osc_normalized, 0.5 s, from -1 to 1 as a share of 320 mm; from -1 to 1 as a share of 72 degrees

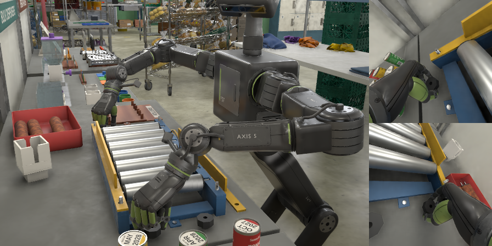R 472 -256 958, -1 0 -100, 65 76 -1, 20, tips 15 21 124, 15 69 126, 6 43 74, -10 40 65, -21 39 60. L 466 421 961, 0 0 -100, -98 -21 0, 21, tips 15 -20 124, 16 -70 125, 6 -43 72, -10 -40 64, -21 -39 58. Base. Camera 623 1147 1457, -29 -90 -32, -95 31 0

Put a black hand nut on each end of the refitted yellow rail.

[0.003, 0.001, 0.093, 0.000, 0.001, 0.049, 0.91, 0.001, 0.028, -0.007, 0.003, -0.027, -0.007, 0.000, 0.000, -0.012, 0.000, 0.000, -0.013, 0.001, 0.002, -0.011, -0.001, -0.001, 0.083, -0.001, 0.001, 0.021, 0.87, 0.000, -0.006, -0.002, 0.001, 0.005, -0.001, 0.000, 0.000, -0.014, 0.000, -0.001, -0.014, 0.002, -0.003, -0.007, 0.000, 0.000, 0.000]
